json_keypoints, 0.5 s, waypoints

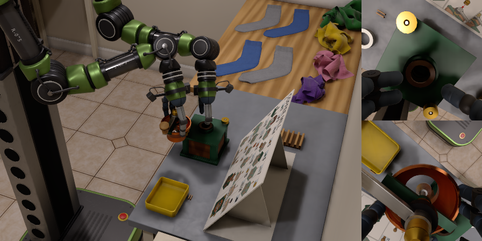R 490 -42 194, 0 0 -100, -66 76 0, 86, tips 0 -52 145, 12 51 147, -12 50 147. L 555 71 137, 0 0 -100, 38 -92 0, 42, tips 0 30 130, 12 -29 131, -12 -29 131. Camera 874 -1087 1116, -26 73 -64, 95 32 -1
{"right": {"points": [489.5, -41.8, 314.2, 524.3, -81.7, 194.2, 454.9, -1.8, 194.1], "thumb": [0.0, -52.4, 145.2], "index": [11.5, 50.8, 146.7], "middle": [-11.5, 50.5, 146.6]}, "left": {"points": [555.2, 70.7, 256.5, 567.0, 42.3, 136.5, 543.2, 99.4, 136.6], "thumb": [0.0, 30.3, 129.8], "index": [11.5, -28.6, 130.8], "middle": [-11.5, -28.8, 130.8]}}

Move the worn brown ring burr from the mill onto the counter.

{"right": {"points": [489.7, -41.4, 314.6, 519.5, -76.2, 194.7, 459.8, -7.4, 194.5], "thumb": [0.0, -13.9, 138.9], "index": [11.5, 17.3, 142.7], "middle": [-11.5, 17.4, 141.8]}, "left": {"points": [552.2, 73.0, 224.2, 563.9, 44.1, 104.3, 540.0, 101.6, 104.2], "thumb": [0.0, 30.8, 129.7], "index": [11.5, -29.3, 130.7], "middle": [-11.5, -29.4, 130.7]}}
